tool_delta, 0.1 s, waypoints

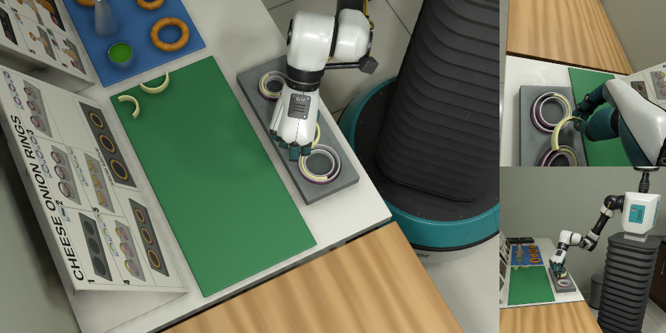R 99 1191 594, -1 100 0, -19 0 -98, 0, tips 15 39 124, 24 53 126, 7 54 125, -10 42 56, -22 41 51. Base. Camera 2065, 1 91 42, 100 -1 0

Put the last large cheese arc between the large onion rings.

R525503499500501443500t502512496i498493498m500495498r500500500l501499501 B500500500
